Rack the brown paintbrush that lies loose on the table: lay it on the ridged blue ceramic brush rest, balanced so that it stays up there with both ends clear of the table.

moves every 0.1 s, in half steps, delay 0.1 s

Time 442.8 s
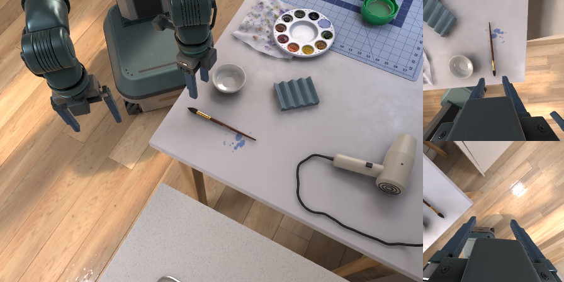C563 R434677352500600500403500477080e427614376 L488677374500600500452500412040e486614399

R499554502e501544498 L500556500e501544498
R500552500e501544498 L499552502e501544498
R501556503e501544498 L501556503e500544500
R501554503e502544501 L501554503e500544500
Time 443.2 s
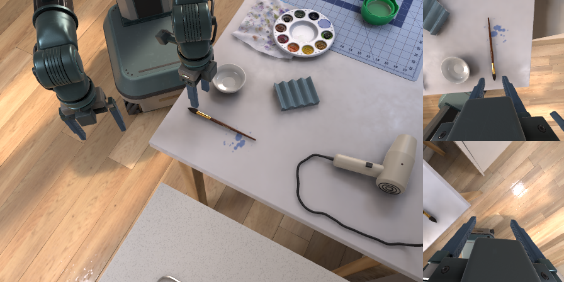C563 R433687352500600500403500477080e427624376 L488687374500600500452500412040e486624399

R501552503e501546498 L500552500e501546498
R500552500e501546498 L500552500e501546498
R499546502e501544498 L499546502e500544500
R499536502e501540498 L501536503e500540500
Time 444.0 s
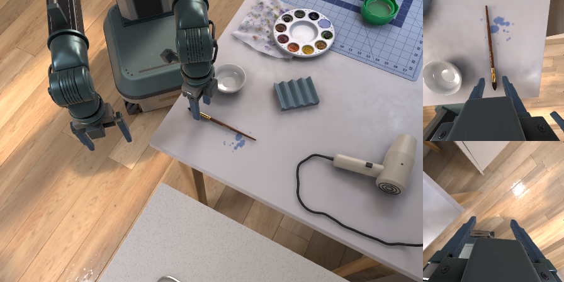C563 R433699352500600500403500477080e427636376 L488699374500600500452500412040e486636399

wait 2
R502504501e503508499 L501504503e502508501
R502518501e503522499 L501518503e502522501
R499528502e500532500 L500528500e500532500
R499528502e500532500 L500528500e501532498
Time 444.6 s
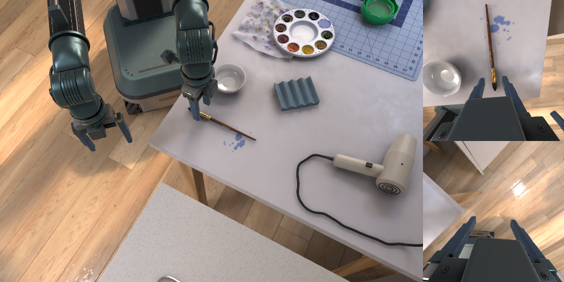C563 R434702352500600500403500477080e427640376 L489702374500600500452500412040e486640399

R499516502e500520500 L499516502e500520500
hold
hold
L501494503500500500460
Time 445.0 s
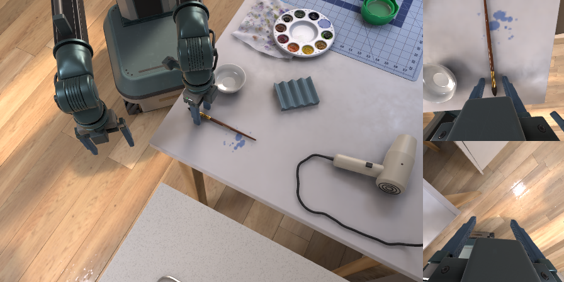C563 R433706352500600500403500477080e427643376 L488706374500600500452500412040e486643399

hold
hold
hold
L500496500
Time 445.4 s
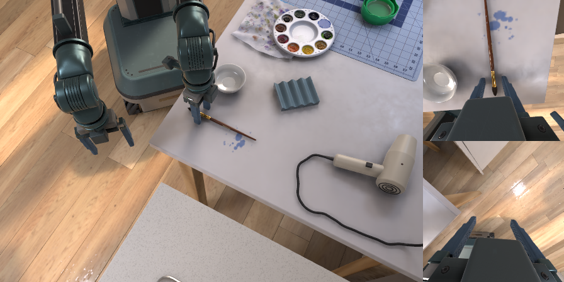C563 R433706352500600500403500477080e427643376 L489706374500600500452500412023e486643399

hold
hold
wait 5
R502488501e503494499 L499488502e500494500
R502474501e503478499 L499474502e500478500
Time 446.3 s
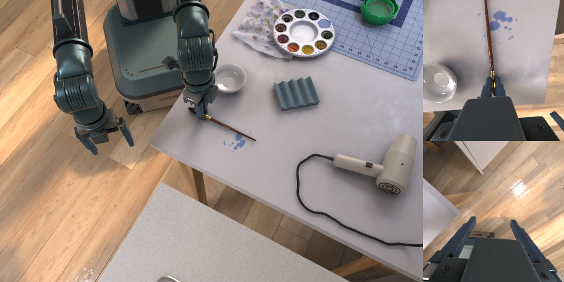C563 R433706352500600500403500477080e427642376 L489705374500600500452500412007e486642399

R499458502e500464500 L499458502e502464501
R499446502e500456500 L501446503e502456501
R499442502e500454500 L501444503e502454501
R501448503e503454499 L501448503e500454500
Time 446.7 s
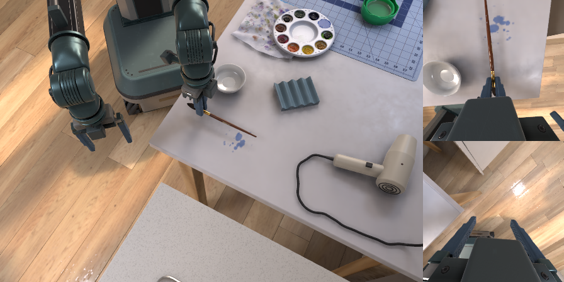C563 R433698352500600500403500477080e427633376 L488698374500600500452500412007e486633399

R501460503e502464501 L500460500e500464500
hold
R500494500
hold
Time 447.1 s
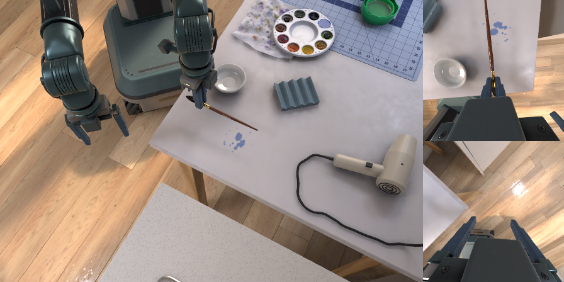C563 R434692352500600500403500477080e427629376 L488692373500600500452500412007e486629399

hold
L502494504500502500500
L518494512498508499500
L539496521497516501500
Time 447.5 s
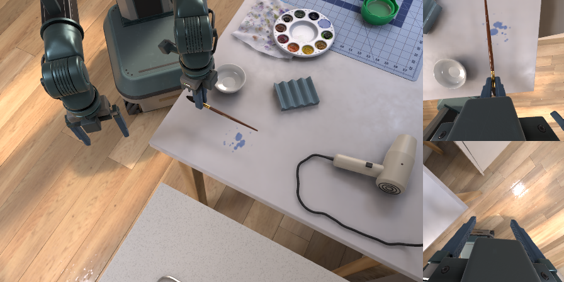C563 R433692352500600500403501477080e427629376 L490692374501600500450500414007e487629400

L559496530499526502500
L572496536500532500500
L577496539498534499500
L577496539498534499500
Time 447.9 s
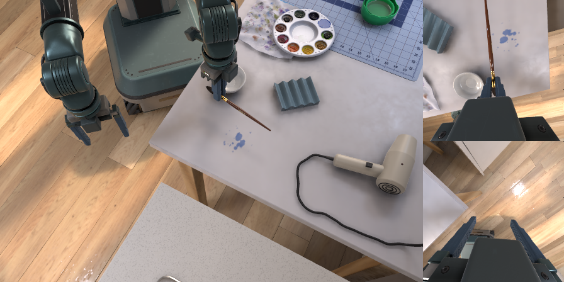C563 R433692352500600500403500477080e427629376 L504692381500600499432499426007e499629407

L577496539498534499500
L577496539501534498500
L577496539501534498500
L577496539498536499500
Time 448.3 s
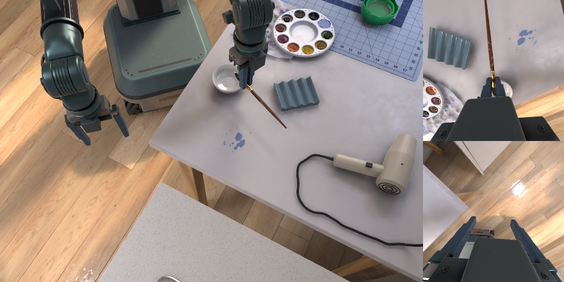C563 R433692352500600500403501477080e427629376 L521692389500600499416500446007e513629414

L576496541498536499500
L576496541498534499500
L574496537500532500500
L564496533500528500500
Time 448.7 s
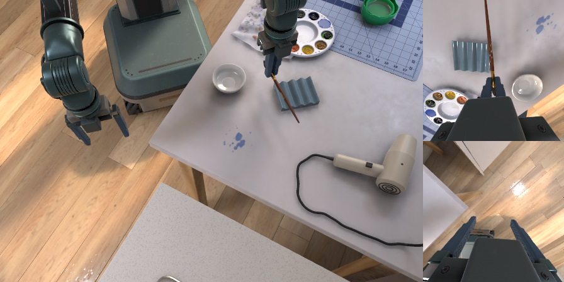C563 R434692352500600500403500477080e427629376 L539692398500600498404499471007e527629422

L550496526498522499500
L532496517498516499500
L516496508
L505496503501502498500
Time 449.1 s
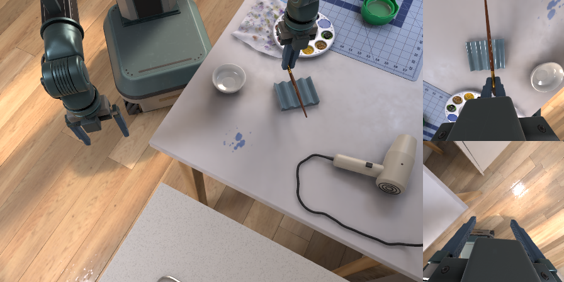C563 R434692352500600500403500477080e427629376 L545692400500600497402499480007e534629425

hold
hold
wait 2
R499502502 L499502502
R499514502e500518500 L499514502e501518498
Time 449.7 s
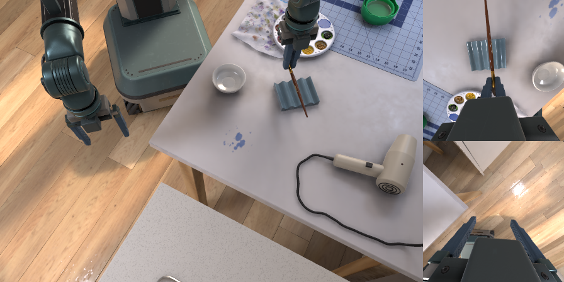C563 R434692352500600500403500477080e427629376 L545692401500600498402500480007e533629425

R499532502e500534500 L499532502e501534498
R499542502e500544500 L499542502e501544498
R499544502e502546501 L499544502e501546498
R499534502e503538499 L499534502e501538498
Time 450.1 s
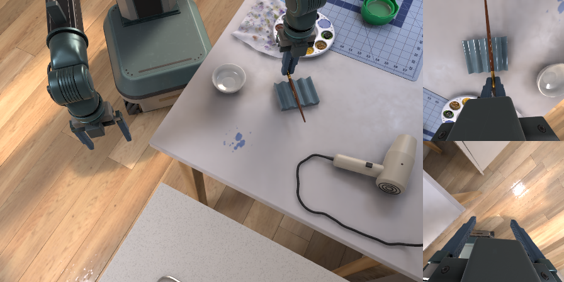C563 R433700352500600500403500477080e427637376 L545700401500600498402500480007e533637425

R499518502e501522498 L499518502e501522498
hold
hold
L500494500499500502533
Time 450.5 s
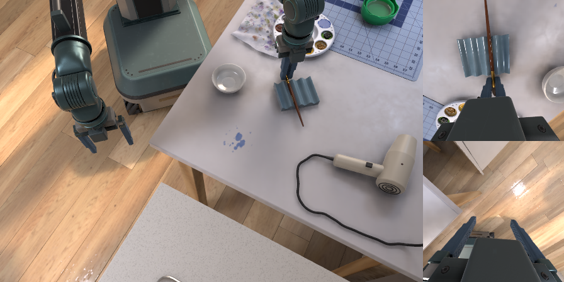C563 R433703352500600500403500477080e427640376 L545703401500600498402500480007e533640425

hold
L499496502500500500500
hold
hold
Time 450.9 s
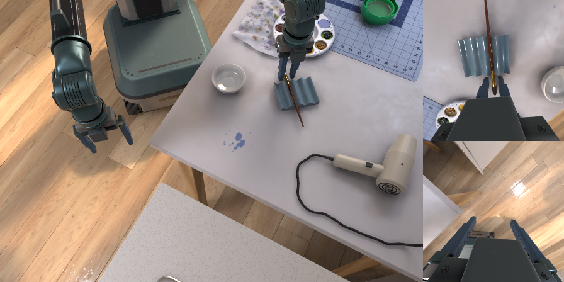C563 R433703352500600500403500477080e427640376 L545703401500600498402499480034e534640425

hold
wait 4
R500490500e503494499 L500490500e501494498
R500476500e503480499 L500476500e501480498
R499460502e503464499 L501460503e501464498
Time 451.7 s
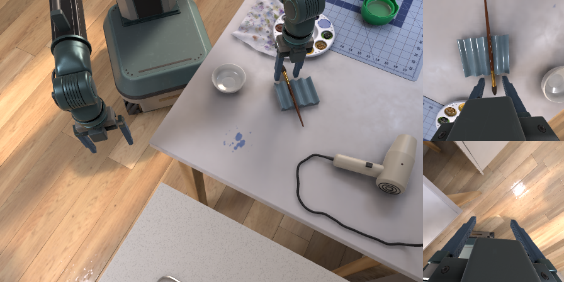C563 R433702352500600500403500477080e427639376 L545702400500600498402499480040e534639425

R501446503e502456501 L501446503e500456500
R499436502e502454501 L499438502e500454500
R499436502e501454498 L499436502e500454500
R499436502e500454500 L499436502e500454500
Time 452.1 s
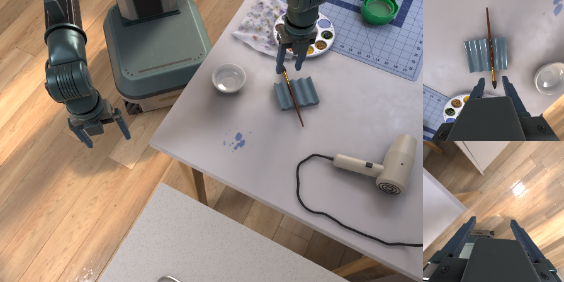C563 R434693352500600500403500477080e427629376 L545693401500600498402499480040e534629425

R499438502e503456499 L499438502e501456498
R500442500e503454499 L499442502e499454497
R499450502e501456498 L499450502e499456497
R499466502e502470501 L499466502e501470498
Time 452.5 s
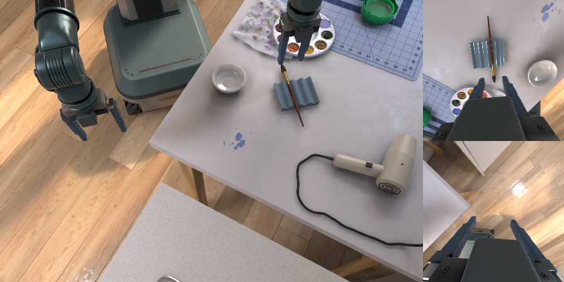C563 R434683352500600500403500477080e427619376 L545683401500600498402499480040e534619425

R499486502
hold
hold
hold
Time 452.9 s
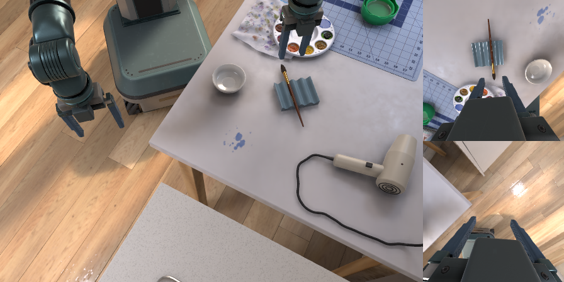C563 R433681352500600500403500477080e427618376 L545681401500600498402499480040e534618425

hold
hold
hold
hold
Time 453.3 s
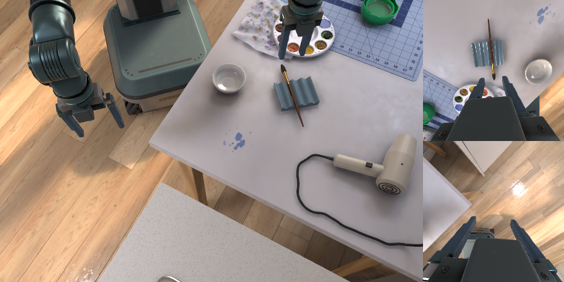C563 R433681352500600500403500477080e427618376 L545681401500600498402499480040e534618425

hold
hold
hold
hold
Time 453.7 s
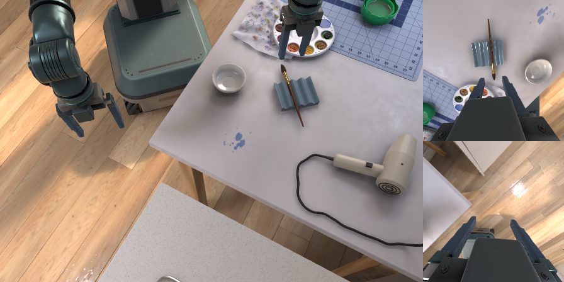C563 R433681352500600500403500477080e427618376 L545681401500600498402499480040e534618425

done
